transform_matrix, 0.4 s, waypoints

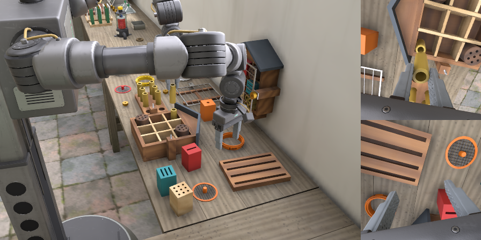R 582 -198 947, 0 0 -100, -87 -49 0, 74. L 470 132 996, 0 0 -100, -99 -11 0, 24. Base. Camera 231 -1013 1585, 19 82 -54, 97 -23 0
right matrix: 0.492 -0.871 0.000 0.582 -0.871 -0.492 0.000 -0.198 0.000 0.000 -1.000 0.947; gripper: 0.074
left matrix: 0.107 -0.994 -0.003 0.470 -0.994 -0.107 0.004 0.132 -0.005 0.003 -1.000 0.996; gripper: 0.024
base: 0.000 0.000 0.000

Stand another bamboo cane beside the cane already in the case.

right matrix: 0.492 -0.870 0.000 0.581 -0.870 -0.492 -0.001 -0.197 0.001 0.000 -1.000 0.947
left matrix: 0.108 -0.994 0.001 0.475 -0.994 -0.108 -0.001 0.100 0.001 -0.001 -1.000 0.972; gripper: 0.000
